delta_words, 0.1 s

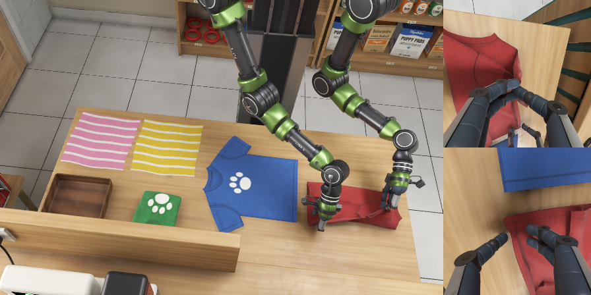R 392 1323 588, 1 100 5, 14 -5 99, 29, tips 0 -24 146, 12 23 147, -12 23 147. L 618 1254 607, -8 91 -40, -17 -40 -90, 0, tips 0 2 140, 12 -5 144, -12 -6 144. Base. Camera 1356, 3 83 56, 100 -4 0

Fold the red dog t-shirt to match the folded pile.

R down 12 tipaway 1 open 1t500500500i500500500m500500500 L right 0t500484490i500516492m500517491 B500500500
